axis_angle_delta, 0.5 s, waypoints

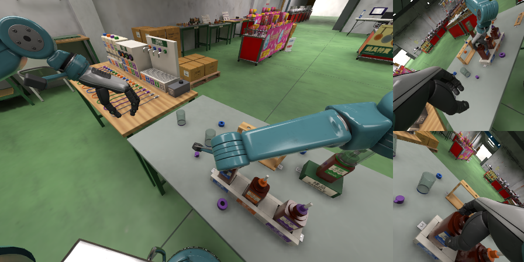R 428 -52 927, 0 -1 -100, 88 -47 0, 50, tips 16 14 124, 24 79 125, 7 79 125. L 440 310 1093, -1 0 -100, -57 82 0, 26, tips 15 -26 125, 23 -67 125, 6 -67 125. Base. Head 12 45. Camera 157 17 1343, 70 15 -70, 21 -98 0

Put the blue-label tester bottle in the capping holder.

right position: 0.0 0.0 -3.0; gripper: 3.5; thumb: 0.2 3.0 -0.7; index: -0.1 -1.5 -0.2; middle: -0.1 -1.6 -0.4
left position: 0.0 0.0 0.0; thumb: 0.0 0.0 0.0; middle: 0.0 0.0 0.0
base: 0.0 0.0 0.0
